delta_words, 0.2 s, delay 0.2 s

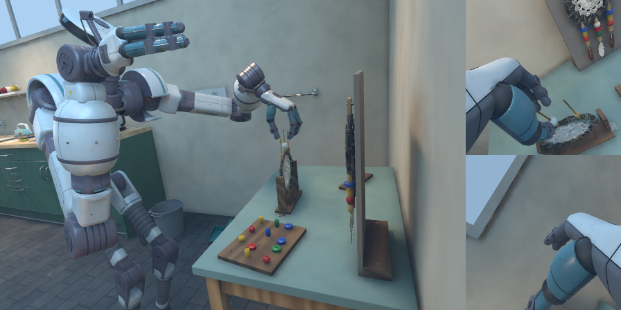R -97 -95 598, 99 -3 14, 15 9 -99, 119, tips 21 -14 152, 30 130 154, 6 130 155. L 163 221 1057, 0 100 0, -90 0 43, 30, tips 22 -33 154, 34 -83 154, 9 -83 154. Base. Camera 501, -3 25 97, 99 13 0

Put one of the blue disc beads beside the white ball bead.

R right 0t500500500i500500500m500500500 L left 1 up 64 tipaway 0 open 1t500500500i500501500m500500500 B500500500
